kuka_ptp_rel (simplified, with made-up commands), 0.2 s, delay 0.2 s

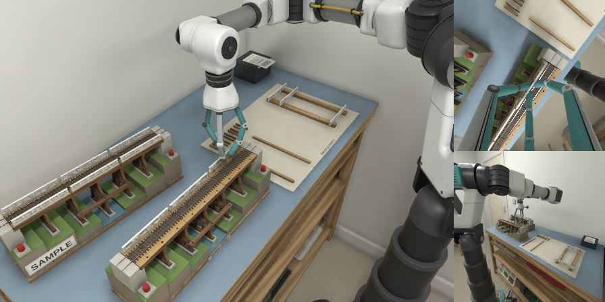R joints 70 63 -73 108 -95 92 85, 437 -248 174, -5 6 -100, -75 66 8, 9, tips 0 -4 198, 12 8 200, -13 7 200. Torso joints 485. Base. Camera 500 480 817, -7 -75 -66, -100 9 0

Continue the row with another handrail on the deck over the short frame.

PTP_REL {A1 -0.29, A2 -0.04, A3 -0.12, A4 -0.10, A5 -0.25, A6 -0.33, A7 -0.08}
GRIP(0.0)
